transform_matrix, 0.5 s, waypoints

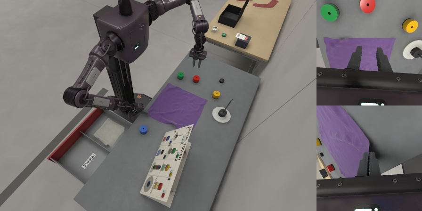R 306 -215 829, 54 48 -69, -52 -46 -72, 2. L 473 222 1033, 16 -10 -98, 99 1 15, 30. Base. Camera 684 -728 1937, -25 47 -85, 86 51 3
right matrix: 0.666 -0.516 0.539 0.306 -0.746 -0.462 0.480 -0.215 0.001 -0.722 -0.692 0.829; gripper: 0.002
left matrix: 0.006 0.988 0.155 0.473 0.995 0.009 -0.097 0.222 -0.097 0.155 -0.983 1.033; gripper: 0.030
base: 0.000 0.000 0.000

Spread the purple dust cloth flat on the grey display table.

right matrix: 0.665 -0.516 0.539 0.295 -0.746 -0.462 0.479 -0.215 0.002 -0.721 -0.693 0.829; gripper: 0.000
base: 0.000 0.001 0.000
